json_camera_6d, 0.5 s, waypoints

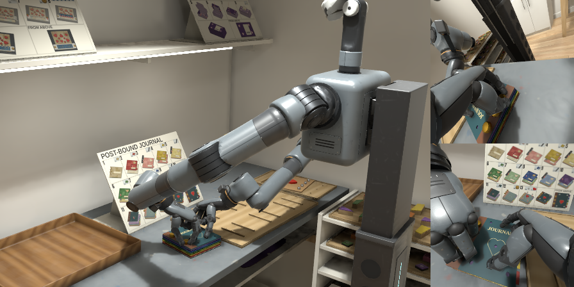R -58 290 1763, -39 91 -13, -66 -18 73, 54, tips 20 -2 123, 28 94 125, 6 44 74, -13 41 65. L -95 310 1680, 2 96 27, -98 7 -17, 9, tips 20 -36 123, 25 -60 123, 6 -63 123, -14 -42 57. Base. Camera 806, 3 -96 -27
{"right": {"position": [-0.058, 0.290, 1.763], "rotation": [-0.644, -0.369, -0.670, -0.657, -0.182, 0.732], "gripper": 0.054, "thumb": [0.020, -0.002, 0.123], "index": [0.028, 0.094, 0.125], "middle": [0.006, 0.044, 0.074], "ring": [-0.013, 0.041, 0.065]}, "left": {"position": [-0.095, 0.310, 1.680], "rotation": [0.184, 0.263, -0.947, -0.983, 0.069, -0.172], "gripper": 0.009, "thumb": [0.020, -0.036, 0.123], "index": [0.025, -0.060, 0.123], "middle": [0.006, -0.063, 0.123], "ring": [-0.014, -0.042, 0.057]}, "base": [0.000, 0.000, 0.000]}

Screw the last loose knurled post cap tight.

{"right": {"position": [-0.059, 0.297, 1.767], "rotation": [-0.649, -0.359, -0.671, -0.656, -0.182, 0.732], "gripper": 0.052, "thumb": [0.016, -0.001, 0.124], "index": [0.027, 0.093, 0.125], "middle": [0.006, 0.044, 0.074], "ring": [-0.013, 0.041, 0.066]}, "left": {"position": [-0.091, 0.313, 1.682], "rotation": [0.903, 0.139, -0.407, -0.430, 0.274, -0.861], "gripper": 0.010, "thumb": [0.017, -0.040, 0.122], "index": [0.025, -0.062, 0.124], "middle": [0.006, -0.064, 0.124], "ring": [-0.013, -0.040, 0.066]}, "base": [0.000, 0.000, 0.000]}
